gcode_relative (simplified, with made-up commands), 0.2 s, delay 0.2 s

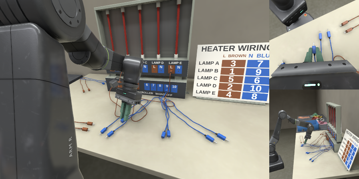R 489 -77 73, -33 26 -91, 62 79 0, 12. Base. Camera 45 -176 430, 89 8 -45, 5 -99 -9

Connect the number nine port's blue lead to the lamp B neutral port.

G91 G1 X24.8 Y0.3 Z15.1 A0.0 B0.1 C-15.9 S0.0
